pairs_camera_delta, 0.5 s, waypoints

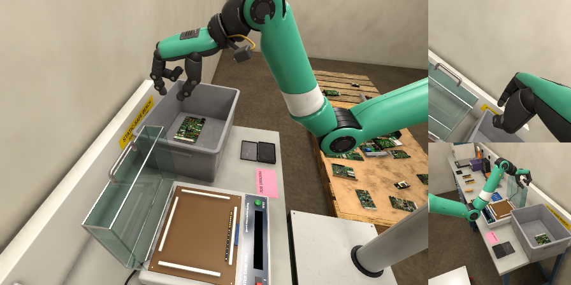R -103 -126 516, -29 59 75, -95 -29 -13, 11, tips 21 36 153, 23 79 154, 9 54 92. Camera 652, 4 -71 -70

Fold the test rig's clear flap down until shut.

position x=-49 y=+103 z=-121 rotation rx=-4.0 ry=-7.6 rz=+2.0 grip=-1 thumb thumb_x=+0 thumb_y=+0 thumb_z=+0 index index_x=+0 index_y=+1 index_z=+0 middle middle_x=+0 middle_y=+0 middle_z=+1
